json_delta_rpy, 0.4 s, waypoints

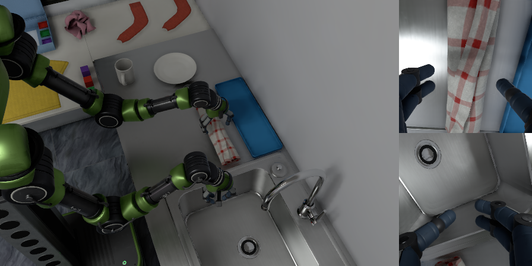R 582 -273 91, 1 0 -100, -96 29 -1, 24, tips 0 -21 146, 12 20 146, -12 20 147. L 695 35 63, 0 0 -100, 100 0 0, 79, tips 0 49 146, 12 -47 147, -12 -47 147. Base. Camera 335 -793 1334, 18 53 -83, 94 -34 -1

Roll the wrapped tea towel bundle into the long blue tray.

{"right": {"position": {"x": 0.9, "y": 0.3, "z": 0.1}, "thumb": {"thumb_x": 0.0, "thumb_y": 0.1, "thumb_z": 0.0}, "index": {"index_x": 0.0, "index_y": 0.1, "index_z": -0.1}, "middle": {"middle_x": 0.0, "middle_y": -0.2, "middle_z": 0.0}}, "left": {"position": {"x": 4.5, "y": 2.6, "z": -47.8}, "rotation": {"roll": 0.2, "pitch": -0.3, "yaw": 0.0}, "thumb": {"thumb_x": 0.0, "thumb_y": 0.3, "thumb_z": 0.0}, "index": {"index_x": 0.0, "index_y": -0.4, "index_z": 0.0}, "middle": {"middle_x": 0.0, "middle_y": -0.4, "middle_z": 0.0}}, "base": {"forward": 0.0, "left": -0.1, "turn_left": 0.0}}
